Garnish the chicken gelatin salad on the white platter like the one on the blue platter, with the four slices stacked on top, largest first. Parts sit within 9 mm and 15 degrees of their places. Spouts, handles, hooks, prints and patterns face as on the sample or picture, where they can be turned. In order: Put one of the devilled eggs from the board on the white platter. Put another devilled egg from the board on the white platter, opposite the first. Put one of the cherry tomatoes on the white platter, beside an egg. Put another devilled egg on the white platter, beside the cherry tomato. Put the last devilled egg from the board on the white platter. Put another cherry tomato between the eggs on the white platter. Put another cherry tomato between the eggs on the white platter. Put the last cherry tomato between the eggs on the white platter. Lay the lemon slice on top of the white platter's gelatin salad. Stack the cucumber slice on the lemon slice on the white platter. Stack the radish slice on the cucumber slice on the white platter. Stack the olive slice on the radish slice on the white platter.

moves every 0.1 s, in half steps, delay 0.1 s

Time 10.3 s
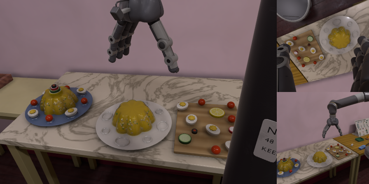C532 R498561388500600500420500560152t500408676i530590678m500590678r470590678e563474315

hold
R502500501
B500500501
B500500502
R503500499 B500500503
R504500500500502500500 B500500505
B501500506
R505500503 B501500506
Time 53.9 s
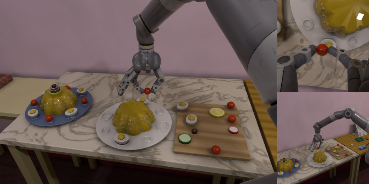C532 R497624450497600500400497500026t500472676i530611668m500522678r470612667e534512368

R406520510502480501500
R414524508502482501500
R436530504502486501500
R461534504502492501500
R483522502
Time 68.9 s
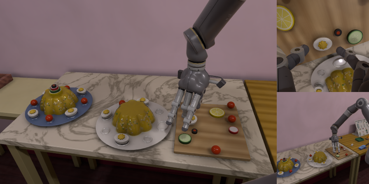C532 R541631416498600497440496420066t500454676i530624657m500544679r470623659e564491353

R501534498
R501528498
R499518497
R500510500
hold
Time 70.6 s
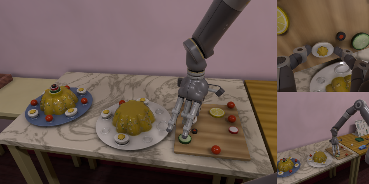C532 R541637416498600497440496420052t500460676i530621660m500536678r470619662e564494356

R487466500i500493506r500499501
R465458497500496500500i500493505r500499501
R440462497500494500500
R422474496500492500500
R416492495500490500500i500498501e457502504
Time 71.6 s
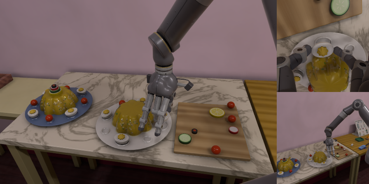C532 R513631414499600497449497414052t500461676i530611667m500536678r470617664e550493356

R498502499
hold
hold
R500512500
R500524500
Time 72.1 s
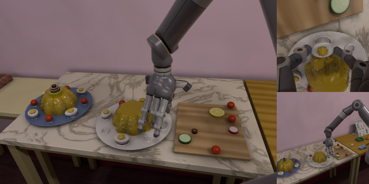C532 R513633414499600497449497414052t500461676i530611667m500536678r470617664e550494356

R500526500
R501524498
R501518498
R502510501
R502504501
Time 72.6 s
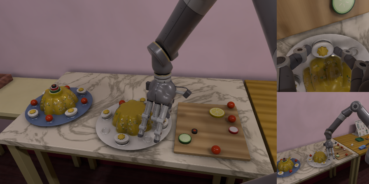C532 R513638414499600497449497414052t500461676i530611667m500536678r470617664e549497359

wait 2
Rt500502500m500497500
Rt500499500m500499500
Rt500498500m500501500
Rt500497500m500503500
Rt500496500m500504500
Rt500494500i500504497m500507500r500502498
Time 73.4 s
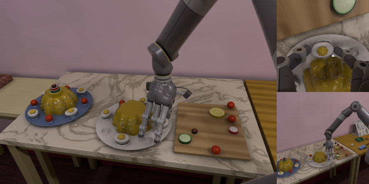C532 R513638414499600497449497414056t500458676i530611667m500538679r470617664e549497359

Rt500496500i500509494r500505496
Ri500510493r500506495
Ri500509493r500505496
Rr500505495
Ri500504497
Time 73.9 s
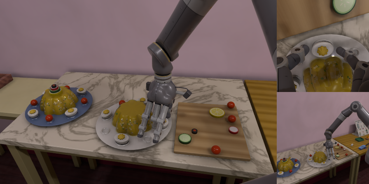C532 R513638414499600497449497414066t500454676i530622660m500544678r470621660e549497359

R500498500r500503497
R500490500r500505496
R500476500
R511462488499502502500
R531452469499506502500
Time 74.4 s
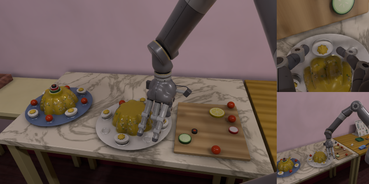C532 R513635414498600497449497414066t500454676i530625657m500544678r470624658e551494356

R551454453500510500500
R561464442500514500500
R567478436500516500500
R570488434498516499500
R570496434498516499500
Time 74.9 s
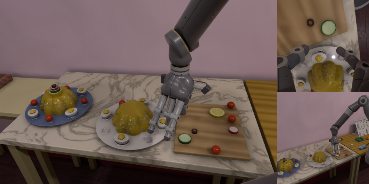C532 R529625399497600498439497421066t500454676i530625657m500544678r470625657e559481340

R569500433498516499500
R569504433498516499500
R570508435500516500500
R561514442500514500500
R545520456498510499500
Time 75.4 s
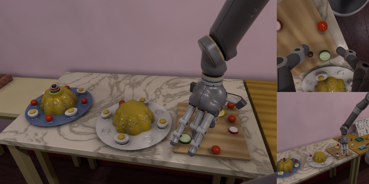C532 R548626381497600498427497432066t500454676i530625657m500544678r470625657e564475328

R527520476498506499500
R509510491
hold
hold
R500516500t500508500m500491500
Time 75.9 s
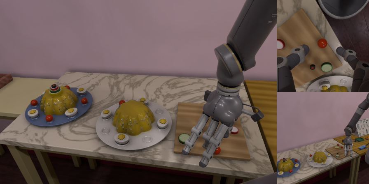C532 R553629376497600498425496434066t500454676i530625657m500544678r470625657e565475328

R502534501t500502500m500497500r500499501
R502540501t500504500i500497503m500495499r500496503
R500534500t500505500i500500499m500494500r500499500
R499524497i500501499r500501499
R500514500t500505500i500502498m500495500
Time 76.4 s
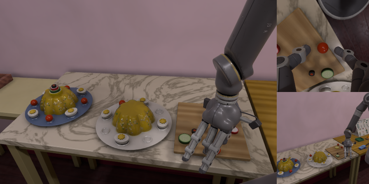C532 R553638376497600498425496434053t500460676i530623659m500536678r470622658e566480337

R500506500t500505500m500496500
Rt500503499i500498502m500495499r500498502
Rt500503500i500500501m500498500r500499500
R500500500t500503499i500498502m500496499r500498502
Rt500504500i500500499m500496500r500501499
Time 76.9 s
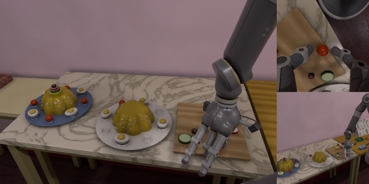C532 R553639376497600498425497434042t500465676i530625657m500531678r470623658e566480338

Rt500505500m500495500
Rm500496500
Rt500504500m500496500
Rt500504500m500496500
Rt500504500m500496500
Rt500504500m500496500
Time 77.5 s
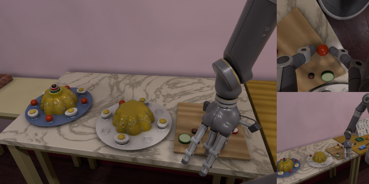C532 R553639376497600498425496434029t500471676i530619662m500524678r470625657e566480338

Rt500501500m500498500
R500498500t500502499i500502498m500496498r500495504
R497482501i500501500r500493506
R491466504t500503499i500499500m500495498r500493506
R466460513i500499500r500493505
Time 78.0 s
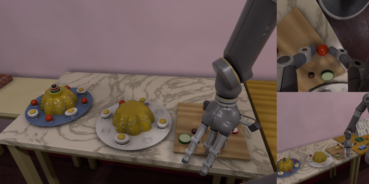C532 R553636376497600498425496434027t500472676i530618662m500522677r470620661e566478334

R435462524i500496503r500493505
R414470533i500494505r500494504
R407482536
R405490537
R405496537i500499500r500498501e455518528
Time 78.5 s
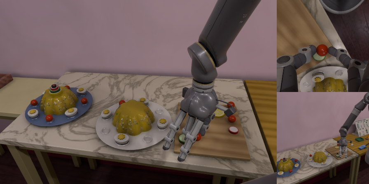C532 R532628384498600498425497434026t500472676i530612667m500522677r470612667e556478335

R405500537
R406504535
R406506535i500499501
R411510533
R431518526
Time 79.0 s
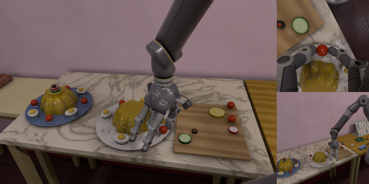C532 R506629393498600497425497434026t500472676i530612667m500522677r470610668e544486344

R456522517
R480514507
hold
hold
hold
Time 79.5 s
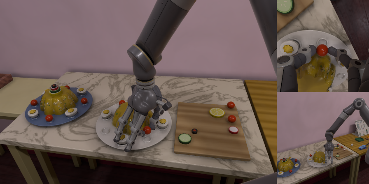C532 R497633396497600498425497434026t500472676i530610668m500522677r470610668e540489348

R500512500
R500524500
R500526500
R500522500
R501518498
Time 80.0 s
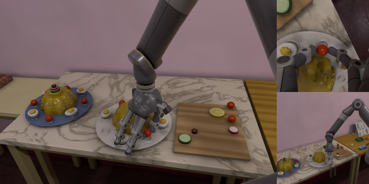C532 R497637396497600498425496434026t500472676i530610668m500522677r470610668e539492351

R500512500
hold
hold
hold
Rt500502500m500498500
Rt500499500m500499500
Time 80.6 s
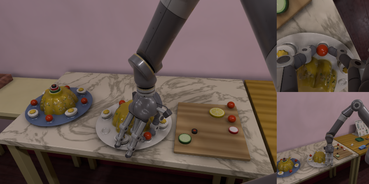C532 R497639396497600498425496434026t500472676i530610668m500522677r470610668e538492351

Rt500498500m500501500
Rt500497500m500503500
Rt500496500m500504500
Rt500495500i500504497m500507500r500504497
Rt500497500i500509493m500506500r500509494
